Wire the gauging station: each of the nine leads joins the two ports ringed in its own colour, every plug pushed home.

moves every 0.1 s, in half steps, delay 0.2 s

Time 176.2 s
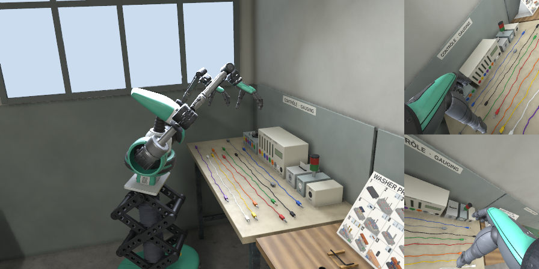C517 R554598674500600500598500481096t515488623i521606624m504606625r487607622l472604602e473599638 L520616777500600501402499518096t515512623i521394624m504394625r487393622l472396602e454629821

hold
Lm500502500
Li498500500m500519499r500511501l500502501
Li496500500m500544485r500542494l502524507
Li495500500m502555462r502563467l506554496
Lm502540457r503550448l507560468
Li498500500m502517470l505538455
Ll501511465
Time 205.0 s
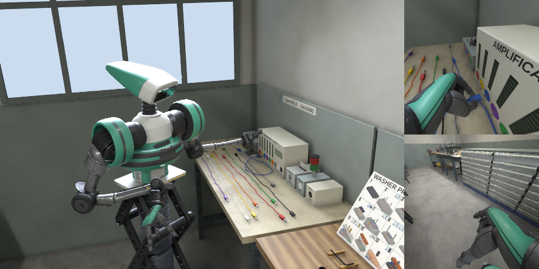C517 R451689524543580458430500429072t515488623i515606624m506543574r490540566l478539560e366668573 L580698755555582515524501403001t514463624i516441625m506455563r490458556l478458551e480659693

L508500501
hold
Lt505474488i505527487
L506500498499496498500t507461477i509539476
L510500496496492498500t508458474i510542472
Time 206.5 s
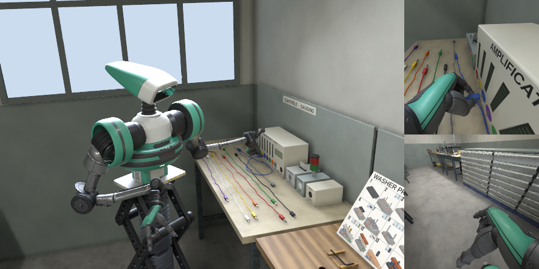C517 R450689524543580458430500429072t515488623i515606624m506543574r490540566l478539560e366668573 L583698755555582515534494406000t513458622i515436625m506455563r490457556l478458551e486659692

L520504501t511466479
hold
Lt509463475i510547471
hold
L523506502497498497500
L524508503495492497500t510465477i511549470
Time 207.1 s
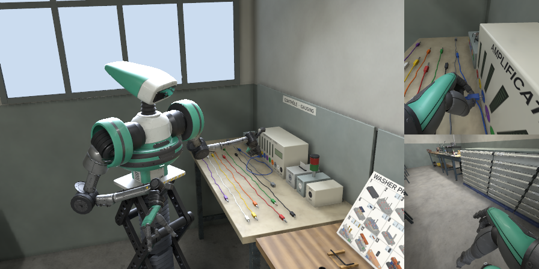C517 R450690524543580458430500429072t515488623i515606624m506543574r490540566l478539560e366668573 L583698755555582515537492407000t512457621i515435625m506455563r490457556l478458551e488659691

hold
L520508504
L518508506499502498500
hold
L520508504499502498500
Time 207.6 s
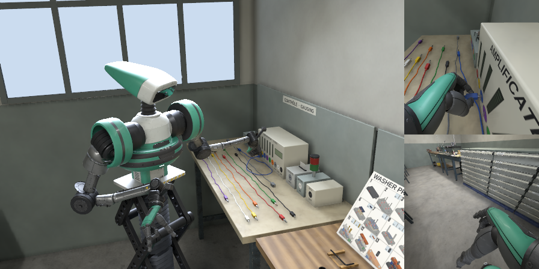C517 R450690524543580458430500429072t515488623i515606624m506543574r490540566l478539560e366668573 L584698755555582516541490409000t509454620i515434625m506455563r490457556l478458551e490659691

L521508503496498498500
L525508502495496497500
L525508502496496498500
hold
hold
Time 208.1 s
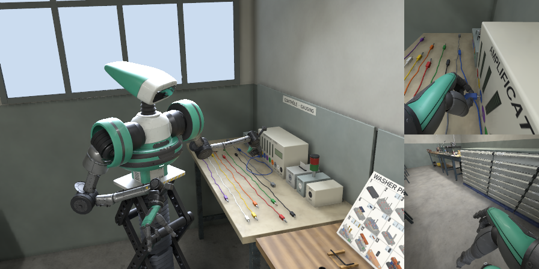C517 R450690524543580458430500429072t515488623i515606624m506543574r490540566l478539560e366668573 L585698755555582516545487412000t507453619i515433625m506455563r490457556l478458551e492659690

hold
Lt507483492i505529490
Lt500501500i500501500
Li500499500
Lt501502500i500499500
Lt501501500i500500499
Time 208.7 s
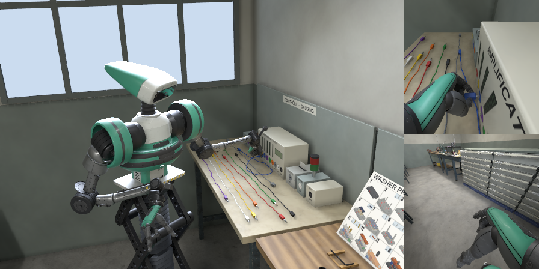C517 R451690524543580458430500429072t515488623i515606624m506543574r490540566l478539560e366668573 L587699755555582515544487411000t506454619i514430626m506455563r490457556l478458551e494658690

Lt501501500
L489496499503506500500
L476496500508514501500t508509505i501503500m500501512r500503510l501503509
L466496500513520502500t509501502i502513497m500501510r500503509l501503507e441504508
L463498500513522502500t508490497i504523493m500500505r500501504l501501504e437502510
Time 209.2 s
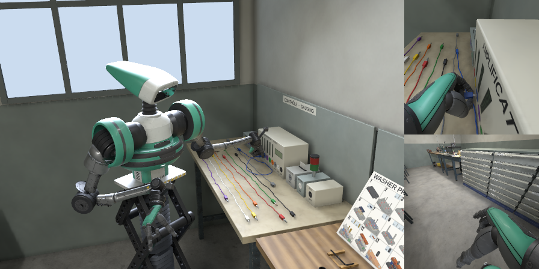C517 R451689524543580458430500429072t515488623i515606624m506543574r490540566l478539560e366668573 L586699755556582515540489409000t508458620i514430625m507456565r490458558l478459553e491659691

L465498499514522501500t503510502i500502500m500500502r500500502l500500502e438500508
L462500499515522503500t500512502i499499501m500500502r500500502
L466498498511518504500t499512502i498498502
Lt499505501i499499501
L497500500502502499500t500500501
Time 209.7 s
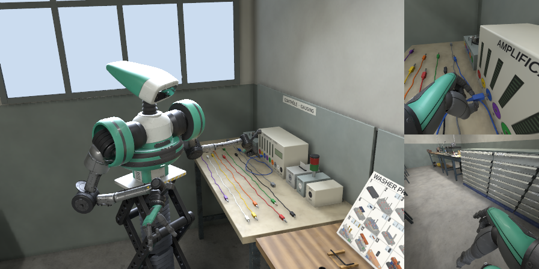C517 R451689524542580458430500429072t515488623i515606624m506543574r490540566l478539560e366668573 L578699755556582514523500403008t515470624i515436625m507456573r490460565l478461559e478659692

Lt500498500
hold
L499500498
L493498498
L490498498
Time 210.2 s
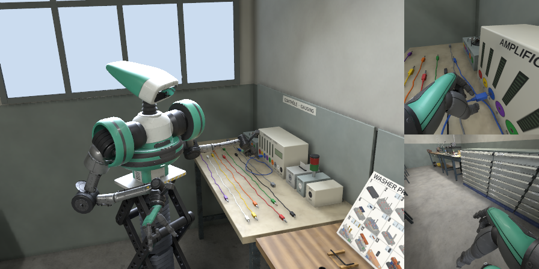C517 R451689524543580458430500429072t515488623i515606624m506543574r490540566l478539560e366668573 L576699754557581514521501402010t515471625i515435626m507456574r490460566l478461559e475659692

hold
L500500500
hold
hold
Lt500494500i501506500
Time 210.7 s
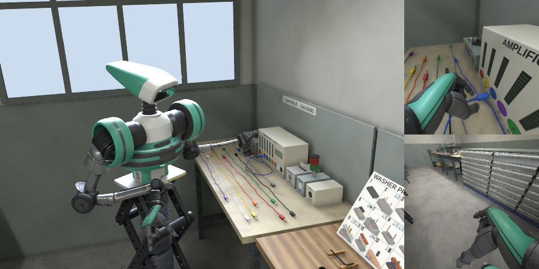C517 R451689524543580458430500429072t515488623i515606624m506543574r490540566l478539560e366668573 L575699754557581514521501402010t515471625i515435626m507456574r490460566l478461559e474659692

hold
Lt500494500i501507500
Lt500495500i501506500
Lt500495500i501506500
Lt500495500i501507500
L503500500t501493497i501508497
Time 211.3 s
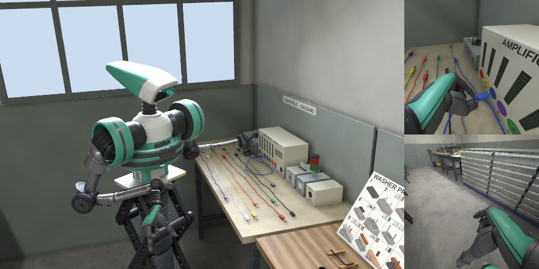C517 R451689524543580458430500429072t515488623i515606624m506543574r490540566l478539560e366668573 L575699754557581514521501402000t515464625i516443626m507456574r490460566l478461559e474659692

L510500502t502477491i504524490m500500498r500500498l501500498
L515500503t505464483i507535481m500500497r500500497
L520500501t506461481i508536479m500500497r500500497l501500497
L523500502t506462481m500500497r500500497
L527500501m500500497r500500497l501500498
